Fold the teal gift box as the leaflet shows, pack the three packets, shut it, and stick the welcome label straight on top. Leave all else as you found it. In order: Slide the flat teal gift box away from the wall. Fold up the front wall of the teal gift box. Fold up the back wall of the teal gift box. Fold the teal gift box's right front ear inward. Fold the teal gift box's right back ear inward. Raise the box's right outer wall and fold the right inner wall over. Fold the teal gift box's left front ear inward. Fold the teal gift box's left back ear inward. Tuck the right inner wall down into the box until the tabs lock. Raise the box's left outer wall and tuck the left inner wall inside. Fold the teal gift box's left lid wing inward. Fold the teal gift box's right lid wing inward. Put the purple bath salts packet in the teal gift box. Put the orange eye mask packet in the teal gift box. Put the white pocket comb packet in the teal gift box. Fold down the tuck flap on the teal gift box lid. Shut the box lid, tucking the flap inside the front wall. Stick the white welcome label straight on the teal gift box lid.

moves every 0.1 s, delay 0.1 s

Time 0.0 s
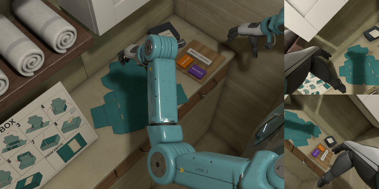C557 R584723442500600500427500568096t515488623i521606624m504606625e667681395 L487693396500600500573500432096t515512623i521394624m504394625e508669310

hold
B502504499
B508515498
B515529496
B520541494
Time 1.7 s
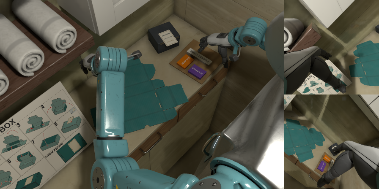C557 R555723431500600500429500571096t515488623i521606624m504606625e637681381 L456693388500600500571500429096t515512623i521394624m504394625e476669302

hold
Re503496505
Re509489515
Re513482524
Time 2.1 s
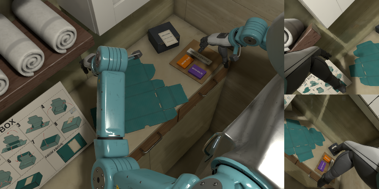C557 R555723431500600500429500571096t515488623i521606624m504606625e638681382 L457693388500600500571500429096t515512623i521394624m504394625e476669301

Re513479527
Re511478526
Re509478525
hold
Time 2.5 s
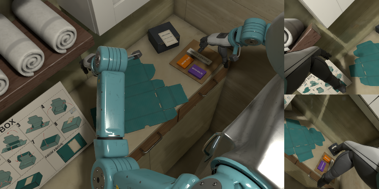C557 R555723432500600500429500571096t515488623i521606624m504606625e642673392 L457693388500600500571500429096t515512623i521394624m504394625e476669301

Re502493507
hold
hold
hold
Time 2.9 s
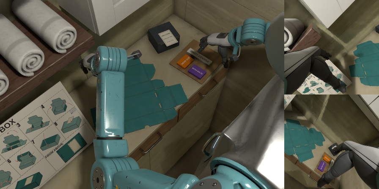C557 R555723432500600500429500571096t515488623i521606624m504606625e644669397 L457693388500600500571500429096t515512623i521394624m504394625e475669301

R488490489500503499500 L498500491499507500500
R475479478499506497500 L496500481497513501500
R468473473499508497500 L494501476497516501500
R469474473499508497500 L493501477497516501500
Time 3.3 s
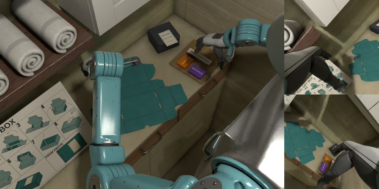C557 R549717426502600499433502575096t515488623i521606624m504606625e639672396 L456693383499600497562499421096t515512623i521394624m504394625e473669297

R470475474499507496500 L494500479496517500500
R470475475499507496500 L495500480496517500500
R470475475499507497500 L495500481497516501500
R470475474499507497500 L494500480497516501500
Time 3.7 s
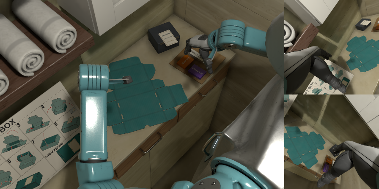C557 R537707415507600497442506581096t515488623i521606624m504606625e619681395 L453693374497600493541495409096t515512623i521394624m504394625e468668288

R470475475499507496500 L494499481497515501500
R471476477500507497500e446503490 L494500483497514500500
R477482483500505498500e450514455 L496500488497511500500
R486489488499503499500e457517434 L497500492498508500500
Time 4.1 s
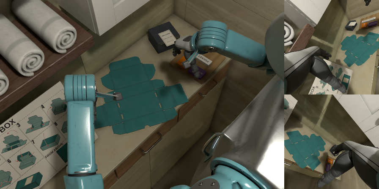C557 R524696404510599497451508587096t515488623i521606624m504606625e597683392 L451693366494599490520492402096t515512623i521394624m504394625e464666280

R492493490499503498500e466510442 L498500493499506500500
R494495493500502498500e478502467 L499500494499504500500
R497498497e490499486
hold
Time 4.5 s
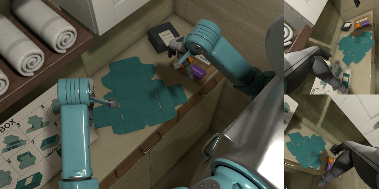C557 R521693400512599494454511588096t515488623i521606624m504606625e582688370 L450693363493599489513490401096t515512623i521394624m504394625e463665277

L500500501
hold
hold
R500502500 L500502500
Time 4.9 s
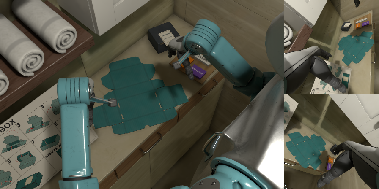C557 R521693400512599495454511588096t515488623i521606624m504606625e582687369 L450693363493599489513490401096t515512623i521394624m504394625e463665277

R500506501e500506501 L500506501e499506500
R500511501e499512501 L500511500e499511500
R500515500e499516501 L500515500e499516500
R500518500e500519500 L500518500e499519500
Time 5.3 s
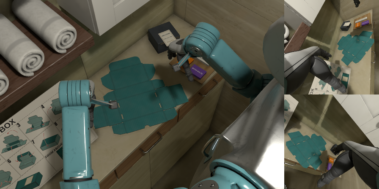C557 R521697401512599495454511588096t515488623i521606624m504606625e582690369 L450696363493599489513490401096t515512623i521394624m504394625e463667277

R500523500e501522499 L500523500e500522500
R500527500e502523498 L500527500e501523499
R500525500e502522498 L500525500e500523499
R500523500e501522499 L500523500e500522499
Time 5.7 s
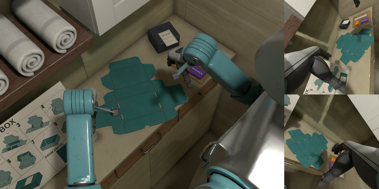C557 R521708400512599495454511588096t515488623i521606624m504606625e583701368 L450708363493599489513490401096t515512623i521394624m504394625e463678277

R500522500e500522499 L500522500e500522500
R500522500e499522499 L500522500e499522500
R500521500e499522499 L500522500e499522500
R500520500e498521499 L500520500e499521500
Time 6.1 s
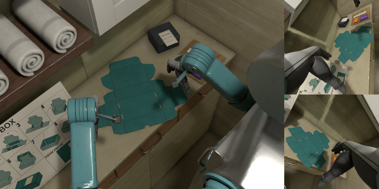C557 R521717401512599495454511588096t515488623i521606624m504606625e582710368 L450717363493599489513490401096t515512623i521394624m504394625e463688277

R500521500e499521499 L500521500e499521500
R500521500e499521499 L500520500e499521500
R500520500e498521500 L500520500e499521501
R500521500e499522499 L499521500e499522500
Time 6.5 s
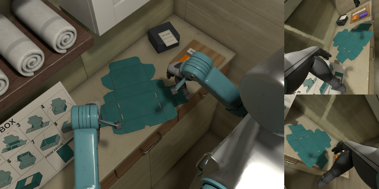C557 R521726400512599495454511588096t515488623i521606624m504606625e582719368 L450726363493599489513490401096t515512623i521394624m504394625e462697277

R500522500e498522499 L499522500e499522500
R500522500e499522498 L500522500e499522500
R500521500e498521499 L500521500e499522500
R500521500e499522499 L500521500e499522500
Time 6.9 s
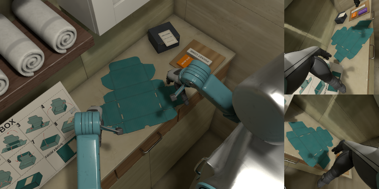C557 R521734400512599495454511588096t515488623i521606624m504606625e582727367 L450734364493599489513490401096t515512623i521394624m504394625e462704277

R500522500e499522498 L500522500e499522500
R500521500e498522498 L500521500e498521500
R500520500e497522499 L500520500e498522501
R500522500e498522500 L500522500e498523501
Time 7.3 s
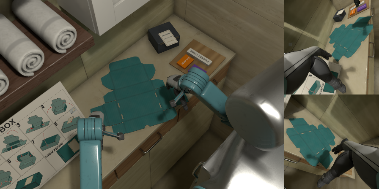C557 R521743400512599495454511588096t515488623i521606624m504606625e581736366 L450743363493599489513490401096t515512623i521394624m504394625e461713277

R499525500499501499500e499523500 L500523500e498523500
R499526501e499522500 L500522500e498522500
R499524501499500499500e499522500 L500520500e498522501
R500524500e499522501 L500519500e498522501
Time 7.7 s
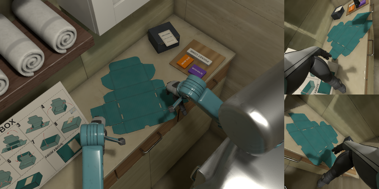C557 R521754401513599494455512588096t515488623i521606624m504606625e581745366 L450752363493599489513490401096t515512623i521394624m504394625e460723277

R500525500499500499500e500523501 L500521500e497522500
R500524501e499522501 L500520500e497522501
R499521501499500499500e497521502 L501516500e496521501
R499515500e496518502 L500511500e496516502
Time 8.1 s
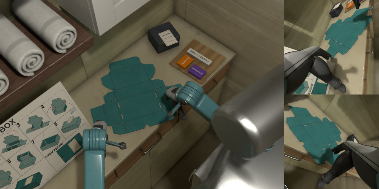C557 R521764401515599492455513588096t515488623i521606624m504606625e580755367 L450761363493599489513490401096t515512623i521394624m504394625e459732277

R500509500e498511501 L500507500e497510501
R500504500
hold
hold
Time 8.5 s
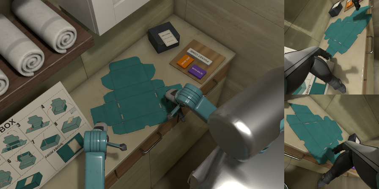C557 R520767401515599492455514588096t515488623i521606624m504606625e579760367 L450763363493599489513490401096t515512623i521394624m504394625e458737278

hold
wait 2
Lt500501500i500498500
Lt500507497i500492496m500495498
Lt498514492i500483490m500489493
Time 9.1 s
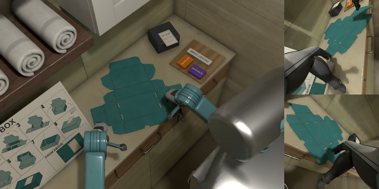C557 R520767401515599492455514588096t515488623i521606624m504606625e579760367 L450763363493599489513490401096t515513623i521394624m504394625e458737278

Lt500519488i500480487m500480487
Lt502518487i500481485m500481486
Lt500511490
Lt501506494m500494494
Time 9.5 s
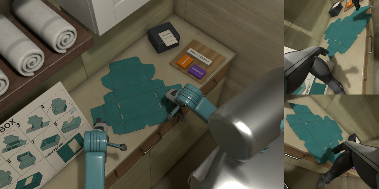C557 R520767401515599492455514588096t515488623i521606624m504606625e579760367 L450763363493599489513490401096t516535609i521372609m504372611e458737278

Lt499502498
Lt500501499
R497501509e500499512 L497502510t500495505i500507506m500506506
R492502526e501496534 L491505527t500489509i500512510m500512510
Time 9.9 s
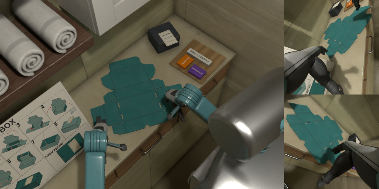C557 R520767401515599492455514588096t515488623i521606624m504606625e579760367 L450763364493599489513490401096t515536607i521370607m504370608e458737278

R489503541501500501500e500492542 L488508540t500488509i500513510m500512510
R488503546e497491534 L486509545t500490507i500513509m500513509
R488503543 L486509544t500493504i500513508m500512508
R487502542501500501500 L486508544i500508505m500511506
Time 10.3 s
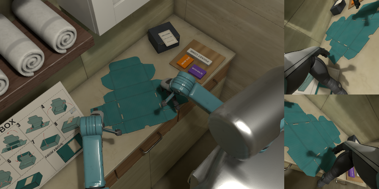C557 R515768417515599493455513588096t515488623i521606624m504606625e579757381 L445766380493599488513489401096t515524617i521386619m504385620e459735291

R487504543e498487532 L487510544t500496502i500507504m500506503
R487506544502500501500e505483542 L487513543t500495502m500503501
R490512538e510483539 L489517537t500492504
R492518528e511487529 L492520527t500496501i500506502m500504501
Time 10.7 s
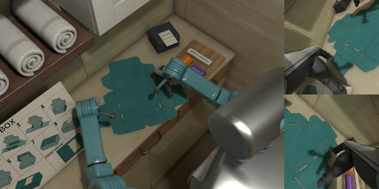C557 R510770435514599494455512588096t515488623i521606624m504606625e577751394 L439771398493599488513489401096t515517620i521395625m504393625e462730309

R495522518e510492517 L495520518501501501500t500500501i500498499m500501500
R497521510e507498506 L496518512t500497501i500499499
R499516505500500501500 L498513508t500489503i500504501m500503501
Lt500498501i500496499m500499500
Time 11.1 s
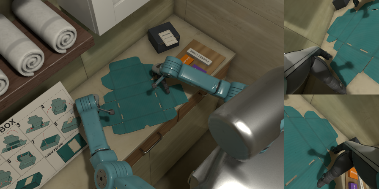C557 R508779442514599494455511588096t515488623i521606624m504606625e580747403 L437779405493599488512489401096t515513622i521399626m504394625e467726320

R500502500 Lt500501500
hold
hold
hold
hold
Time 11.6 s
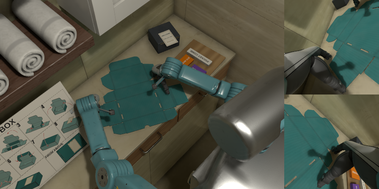C557 R508780442513599494455511588096t515488623i521606624m504606625e580748402 L437780405492599489512490401096t515512623i521396625m504394625e467725321

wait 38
R500501500 L500501502
R500503501 L500503503
R500504501 L500504504
R500504500 L500505503
R500505500 L499505501
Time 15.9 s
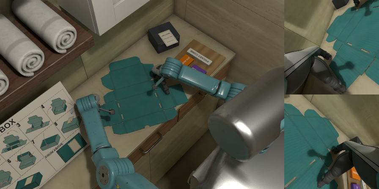C557 R507781443513599494455511588096t515488623i521606624m504606625e580748402 L437781406492599489512490401096t515512623i521396625m504394625e468725322

R500505500 L500505500
R500505500 L500505500
R500505500 L500505500
R501506500 L500506500
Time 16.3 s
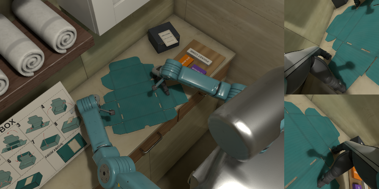C557 R507783443513599494455511588096t515488623i521606624m504606625e580748402 L437783407492599489512490401096t515512623i521396625m504394625e469724323

R500500500 L500500500
hold
hold
hold
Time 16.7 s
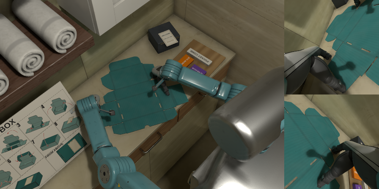C557 R507783443513599495455510588096t515488623i521606624m504606625e581748402 L436783407492599489512490401096t515512623i521396625m504394625e469725323

hold
hold
R501501497 L501501497
R503502495500499500500 L503502493500499500500
R505502492500496500500 L509502483500496500500
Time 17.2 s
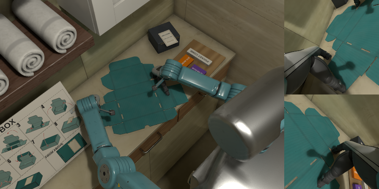C557 R508783442513599495455511588096t515488623i521606624m504607625e581748402 L437783407492599489512490401096t515512623i521396625m504393625e469725322

R507501491500492500500 L516502473499492500500
R508501490499490500500 L520501467499490500500m500502501
R508501491499490500500m501498501 L522501467499490499500
R507501491499491500500 L522501468499490499500
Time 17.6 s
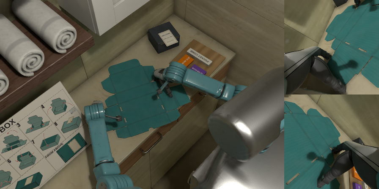C557 R510783439513599496446510584096t515488623i521606624m504608625e586750401 L443783397493599489521490403096t515512623i521395625m504392625e467735309

R507501490499491499500m501497501 L522502468499490499500m500502501
R507501489499490499500m500497501 L523502468499490499500
R506502489500490500500 L524502468499491499500m501503500
R506502489500490500500m500497500 L524502469499491499500
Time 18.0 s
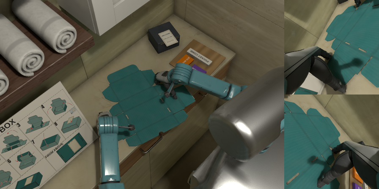C557 R513783435514599498435510576096t515488623i521606624m504607625e591751401 L452783384495599488535491407096t515512623i521395625m504392626e469743296

R506501489499491499500 L524502469498490500500i501499499
R506501488499490499500 L525501469498490500500
R506501489499491500500 L525501471499491499500i501498499
R505501491499493500500 L519501479499493499500i500497499
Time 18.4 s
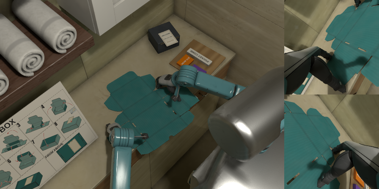C557 R516783430514599501424510564096t515488623i521606624m504606625e598752401 L464783370497599488549491413096t515512623i521397625m505395625e474750283

R503501495499496499500 L511501487499495499500
L505501494i500496498m499500500
R500501499
Ri500499500m501499501 L501501499499500500500
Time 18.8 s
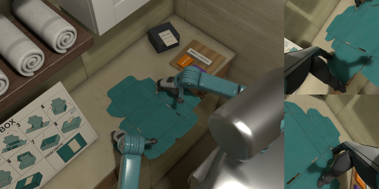C557 R517783429514599501421510561096t515488623i521606624m504606625e599752401 L468783366498599487554490416096t515512623i521394624m505394625e476752281

Li500498499m500500501
L500501500
Li500497499
hold
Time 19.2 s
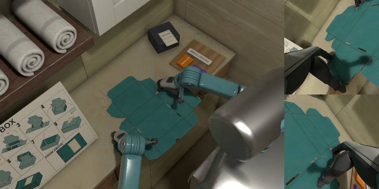C557 R517783428514599501421510561096t515488623i521605624m504606626e599752401 L469783365498599487554490416096t515512623i521396625m504394626e476752281

Ri500501500m501499500
Li500499500
R500499500t500504501i500490501m501495500 L499499501t500490502i500506502m500505500
R500492500t500510501i500484501m500490500 L499493502i500512502m500510500
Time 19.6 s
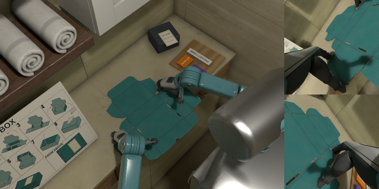C557 R517783428514599501421510561096t515488623i521607624m504606625e599752401 L468783365498599487554490416096t515512623i521393624m504394626e476752281

R501487494501499502500t500511501i500494501m500488500 L501489507500503499500m500511499
R503488480504499507500t500512500i500505500m500488500 L507491516501510500500t500495500i500505500m500509500
R506493468506500511500t500508501i500493500m500498500 L511495523502515500500i500503500e494494515
R507495463507500513500t500501500i500498500m500499500 L513498526502517500500t500497500i500503500
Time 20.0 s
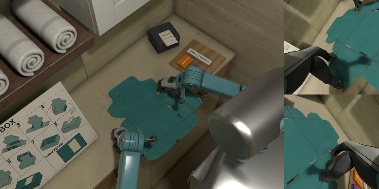C557 R518779425510599503420506560081t515500624i521598626m504594625e601753400 L469780369497599487548490413082t515502625i521404626m504405625e475751284

R506495463507499513500t500502500i500497500m500498500 L513498527503517499500i500502500
R506496462506499513500i500498500m500496500 L513498526503517499500t500489501i500507501m500504500
R507496462506500513500t500514500i500490500m500495500 L514498526503517499500t500500499i500499500m500500499
R508497462506500512500t500501500i500501500m500499500 L514499525502517500500t500493500i500505500m500503499
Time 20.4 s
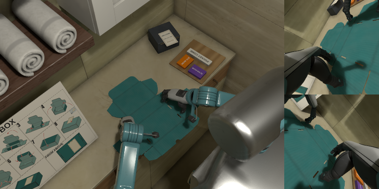C557 R520777409490599513421485559073t515504625i521593626m504591625e613757389 L475779380495600492525493403074t515497625i521408626m504408626e473748291

R509498463507499512500t500498500i500500499e529500470 L514499525503516500500t500505499i500498499m500498500
R510500466507499512500 L515501524503516499500
R513503470507500512500 L518505521503517499500
R516507474508500512500 L520509517503517500500t500502500
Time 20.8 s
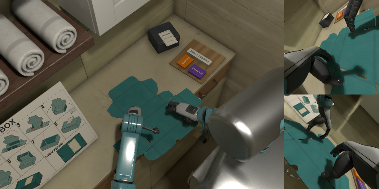C557 R523776394473594522425465556069t515506625i521590625m504589625e626757376 L481779391495600496501496400073t515497624i521409626m504408625e473746299

R515514481507500510500 L518512511502514500500
R508524490504499505500 L510514505
R500526500e503499497 L503515501
R494518507e494503505 L500516500
